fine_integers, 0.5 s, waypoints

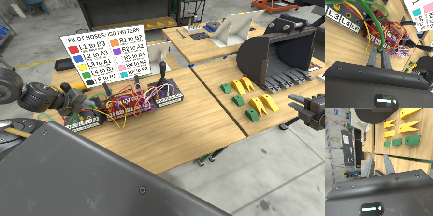R 635 -302 306, 83 35 -44, -20 -56 -81, 27. L 310 497 223, 56 1 -83, 76 -39 51, 13. Base. Head 25 53. Camera 117 32 693, 54 25 -80, 42 -91 0
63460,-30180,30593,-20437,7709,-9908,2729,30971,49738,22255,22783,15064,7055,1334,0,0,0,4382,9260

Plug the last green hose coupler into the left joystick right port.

63451,-30201,30554,-20438,7709,-9902,2729,28850,56598,17744,28430,12777,11111,21,1,2,-1,4371,9260
